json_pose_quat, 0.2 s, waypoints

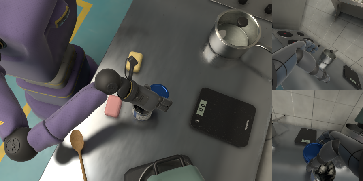R 631 -231 157, 28 41 -87, 88 -47 6, 71, tips 17 -6 106, 26 80 106, 7 80 106. L 493 204 261, 64 -64 -43, -70 -71 1, 83, tips 17 11 104, 26 -92 107, 7 -92 107. Camera 599 -483 910, -5 32 -95, 97 22 3
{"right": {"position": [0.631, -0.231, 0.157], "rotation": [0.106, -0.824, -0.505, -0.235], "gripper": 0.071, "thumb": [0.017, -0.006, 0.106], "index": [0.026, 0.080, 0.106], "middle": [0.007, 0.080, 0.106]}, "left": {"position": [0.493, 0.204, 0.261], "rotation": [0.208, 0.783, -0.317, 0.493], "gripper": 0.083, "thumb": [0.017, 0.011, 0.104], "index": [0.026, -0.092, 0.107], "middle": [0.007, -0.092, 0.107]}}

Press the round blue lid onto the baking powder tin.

{"right": {"position": [0.628, -0.234, 0.157], "gripper": 0.056, "thumb": [0.015, 0.016, 0.109], "index": [0.026, 0.063, 0.105], "middle": [0.007, 0.072, 0.106]}, "left": {"position": [0.492, 0.204, 0.261]}}
